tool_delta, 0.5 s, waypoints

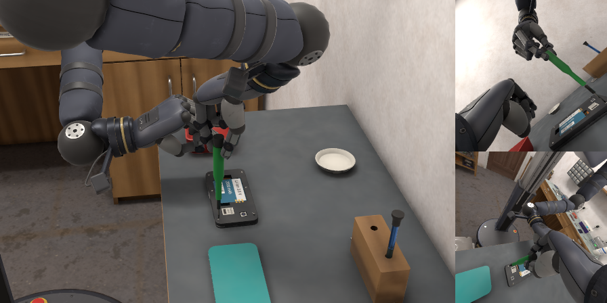R -13 466 709, -1 100 2, -81 -2 59, 1, tips 15 37 124, 16 62 125, 7 45 63, -10 43 56, -22 42 51. L -19 528 823, 85 49 20, -51 86 5, 0, tips 21 -44 81, 17 -48 124, 6 -44 74, -10 -40 66, -23 -38 60. Base. Camera 1489, 0 56 83, 100 1 0

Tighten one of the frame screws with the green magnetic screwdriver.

R502499503500499542500t503519493i503482493m500500500r500499500l501499501 L501500500t500500500i500500501m500500501r500500500l500500500 B501500500
